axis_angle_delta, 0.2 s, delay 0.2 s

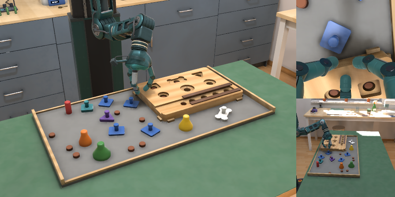R 380 62 68, -1 0 -100, -79 61 1, 27, tips 0 -22 152, 19 11 152, -19 11 153. Base. Camera 1495 -284 699, -82 28 -50, 33 94 -2

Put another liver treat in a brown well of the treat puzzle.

position: 4.9 -8.9 -0.5; rotation: -0.05 -0.06 1.00 5.7; gripper: 2.7; thumb: 0.0 0.1 0.0; index: 0.0 0.0 0.0; middle: 0.0 0.0 0.0
base: 0.0 0.0 0.0
